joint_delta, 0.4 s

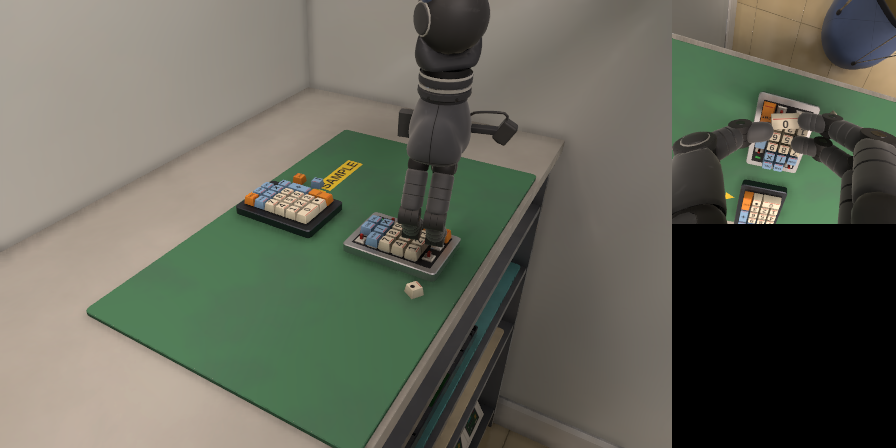R joints 102 36 -110 118 -75 3 40, 660 -146 56, 0 0 -100, -65 76 0, 24, tips 0 -24 158, 15 25 161, -15 20 158. Torso joints 695. Base. Camera 194 257 458, 73 -41 -55, -49 -87 -1

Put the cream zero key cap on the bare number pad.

R531479452514547510690485t500504498i500494498m500500500 T498 B500500500
